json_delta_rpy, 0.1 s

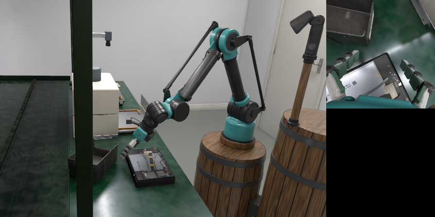R 422 598 36, 45 21 -87, 42 -91 0, 116. Camera -478 1364 680, 64 -69 -34, -71 -69 8

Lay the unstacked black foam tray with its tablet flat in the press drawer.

{"arm": {"position": {"x": -3.4, "y": -1.7, "z": -6.3}}}
